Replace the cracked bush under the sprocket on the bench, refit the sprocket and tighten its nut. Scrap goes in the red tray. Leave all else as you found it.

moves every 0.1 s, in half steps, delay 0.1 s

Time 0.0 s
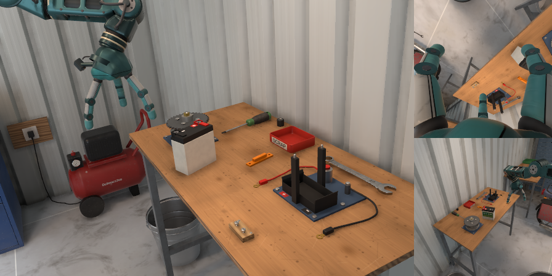C524 R440580470500600500578500563148t500416653i573542653m427542653e391502479

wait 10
R500496500t500506500i495497500m505497500
R500492500t500512500i490494500m510494500
Rt500511500i490494500m510494500
Rt500509500i491495500m509495500
Rt500506500i491495500m509495500
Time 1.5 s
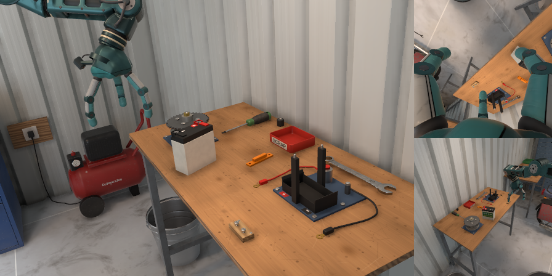C524 R440579470500600500578500563128t500428653i562536653m438536653e391501479

Rt500505500i491495500m509495500
R500498500t500505500i491495500m509495500
R500490500t500507500i491495500m509495500e500494500
R500474500t500508500i490494500m510494500e500478500
R500458500t500508500i490494500m510494500e500460500
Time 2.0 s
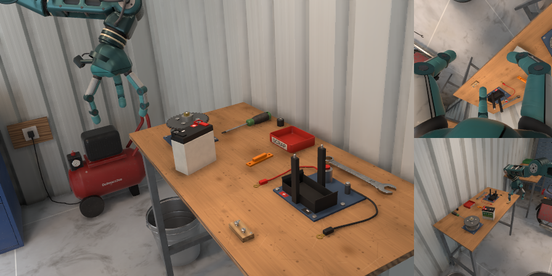C524 R440577470500600500578500563100t500438653i549528653m451528653e391500479

R500450500t500508499i490494498m510494498e500450500
R500452500t500508500i490494493m510494493e500452500
R498462500t500508500i490494488m510494488e500464500
R498480500t500510499i489494486m511494486
Rt500512493i490494490m510494490
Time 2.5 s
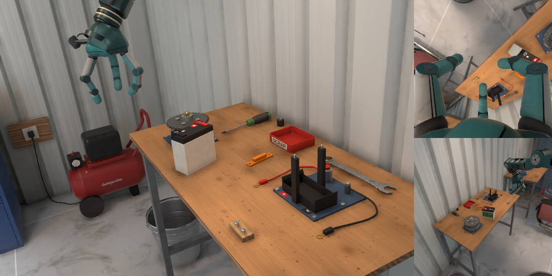C524 R440566470500600500578500563066t500451653i532518644m468518644e391489479

Rt500512489i491495495m509495495
Rt500512486i493496499m507496499
Rt500511491
Rt500509495
R500500504t500506499
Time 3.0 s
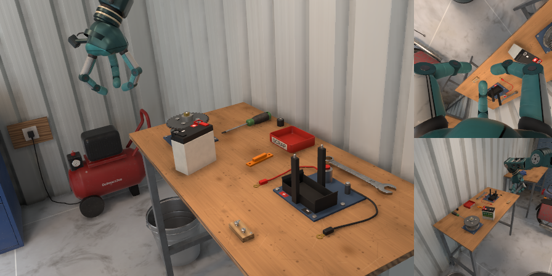C524 R440566470500600500578500563035t500470638i521512637m479512637e391488479

R501504512500496500500t500505499
R505512526502490500500t500496501i495497497m505497497
R506518542502484498500t500502500i500500499m500500499
R505526562502476498500i501501500m499501500
R504530578502470498500t500504499e484546547
